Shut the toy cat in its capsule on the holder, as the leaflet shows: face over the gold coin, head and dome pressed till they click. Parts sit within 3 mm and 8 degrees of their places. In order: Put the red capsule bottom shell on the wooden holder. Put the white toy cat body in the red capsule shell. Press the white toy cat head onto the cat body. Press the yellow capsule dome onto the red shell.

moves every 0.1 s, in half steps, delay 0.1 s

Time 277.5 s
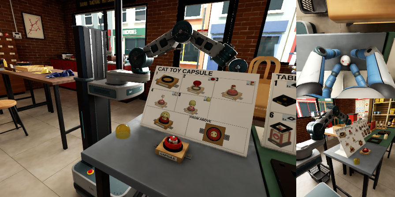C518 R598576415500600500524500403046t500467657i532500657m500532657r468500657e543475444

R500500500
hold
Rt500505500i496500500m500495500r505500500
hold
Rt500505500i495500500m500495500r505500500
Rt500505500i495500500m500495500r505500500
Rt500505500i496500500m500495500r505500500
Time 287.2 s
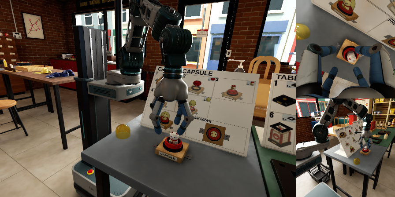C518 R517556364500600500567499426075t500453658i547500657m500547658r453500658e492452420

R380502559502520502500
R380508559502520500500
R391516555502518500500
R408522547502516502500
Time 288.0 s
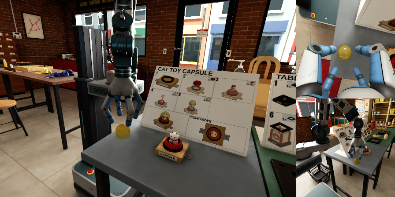C518 R478561383500600500547500412075t500453658i547500657m500547658r453500658e474444432

R500500500500500500500
hold
hold
R500514500t500502500i498500500m500497500r503500500
R500530500t500505499i493500499m500492499r508500499
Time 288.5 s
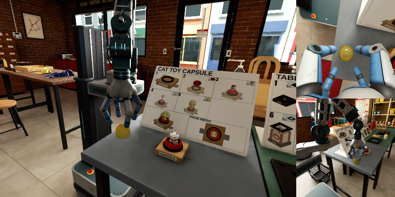C518 R478562383500600501546501411075t500453658i547500657m500547658r453500658e474444432

R500536500t500502500i498500500m500498500r503500500
R500534500t500505499i492500499m500493498r508500498
R500528500t500501500i498500500m500498500r502500500
R500522500i500500501m500501500r499500500
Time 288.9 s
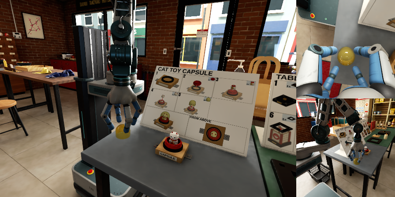C518 R478569383500600501546501411067t500456657i543500657m500542657r458500657e475446426

Rm500503501
hold
R500500500i501500500
hold
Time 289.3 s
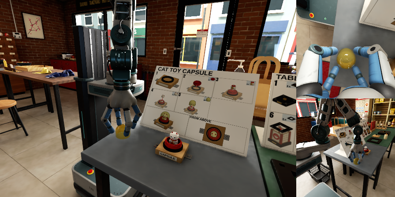C518 R478571383500600501546501411066t500457657i543500658m500543657r458500657e475447423

hold
Rt500504500i495500500m500495500r504500500
hold
Ri495500500m500495500r504500500
Rt500504500i495500500m500495500r504500500
Ri495500500m500495500r504500500
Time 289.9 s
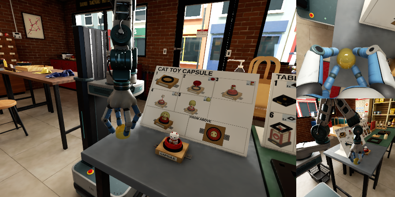C518 R478572383500600501546501411059t500461657i539500658m500539657r461500657e475447423

Rt500504500i495500500m500495500r504500500
Rt500504500i495500500m500495500r504500500
Ri499500500m500499500r504500501
Rt500501499i495500498m500496498r503500499
Rt500501499m500495498r504500498
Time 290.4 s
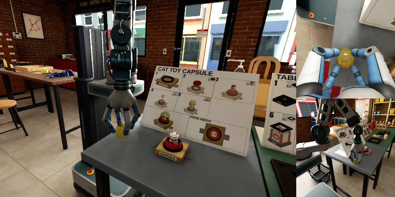C518 R478571383500600501546501411050t500465657i534500658m500534658r465500658e475447423

Ri494500498
Ri496500499
Rm500496499
Rr503500499
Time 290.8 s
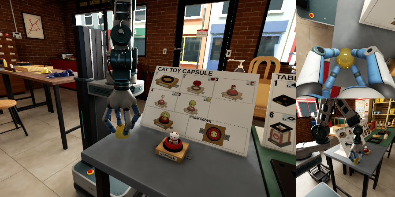C518 R478572383500600501546501411050t500465657i534500657m500534657r465500657e475447423

hold
R500496500498502500500
R502478498498514500500
R507456497500528500500
R526434488502542500500
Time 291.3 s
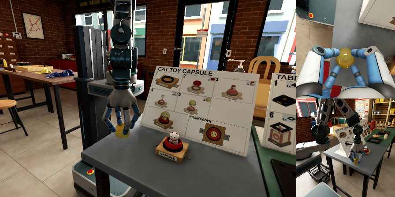C518 R478570383500600500543500410050t500465657i534500657m500534657r465500657e475446425

R550422477500552500500
R578428463500558500500
R598440450500560500500
R614458442502558500500
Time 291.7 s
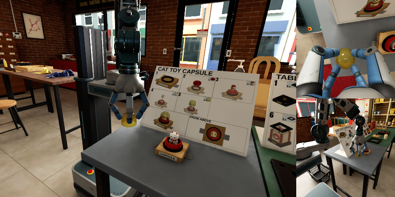C518 R487555379500600500509500400050t500465657i534500657m500534657r465500657e480444434

R620472441500558500500
R620488441500558500500
R611502446498558500500
R585522458498552500500
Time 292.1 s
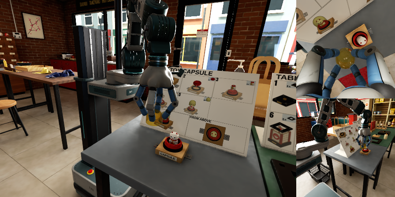C518 R511548367499600501466500406050t500465657i534500657m500534657r465500657e492449426

R559538472498546498500
R530550486498536498500
R511552496498524498500
R500534500498512500500
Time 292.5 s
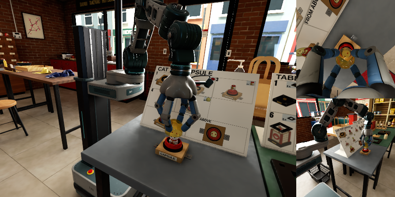C518 R524555360499600501437500422050t500465657i534500657m500534657r465500657e500457419

R498512500
hold
hold
R500502498500500498500
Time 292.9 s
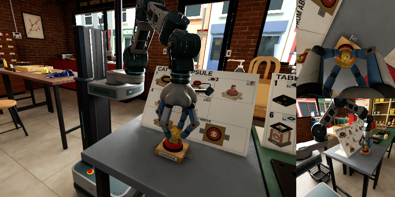C518 R524559360499600500433500426050t500465657i534500657m500534657r465500657e501458418

R500506498
R498508498
R500508500
R500506500
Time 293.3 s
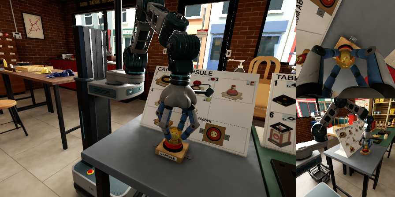C518 R525561360500600500433500426050t500465657i534500657m500534657r465500657e501458417

R500506500
R500504500
R500504500
hold
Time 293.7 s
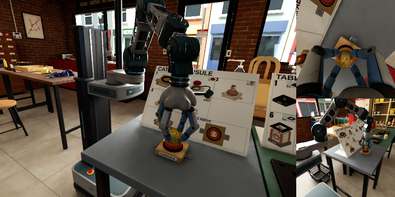C518 R525562360500600500433500426050t500465657i534500657m500534657r465500657e501459416

hold
R500506500
R500510500
R500514500
R500518500
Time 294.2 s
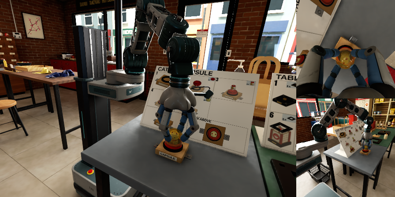C518 R525562360500600500433500426050t500465657i534500657m500534657r465500657e501459416

R500522502
R500524502
hold
hold
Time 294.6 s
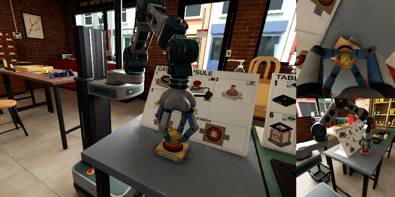C518 R524563359501600499433500426050t500464657i533500657m500533657r465500656e501459416

R500514502m500497499
R500508502t500501500i499500500m500499500r501500500
R500502502t500499500i501500500m500501500r499500500
R500494502500500500500t500497500i503500500m500503500r497500500
R500476502492500497500t500494500i505500500m500505500r495500500
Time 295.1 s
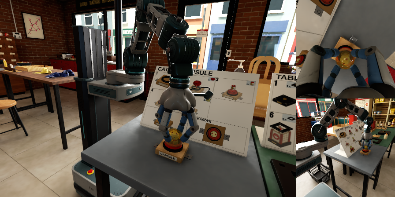C518 R524563360500600500433500426052t500464657i534500657m500534657r464500656e501459416

R497452504483500491500t500484500i519500500m500518500r483500500
R495420509476500486500t500487501i517500500m500516501r486500501
R491398517470500483500i513500500
R483386534466500481500i505500500
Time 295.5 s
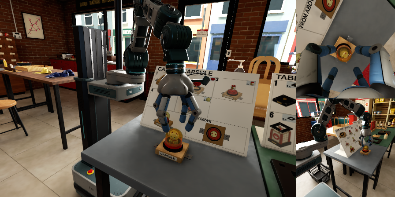C518 R524550360508599486432495426080t500450657i550500657m500549657r451500657e497452425

R472392550466500481500t500499500
R462430565470500483500r499500500
R461474569476500486500
R474516551481500489500
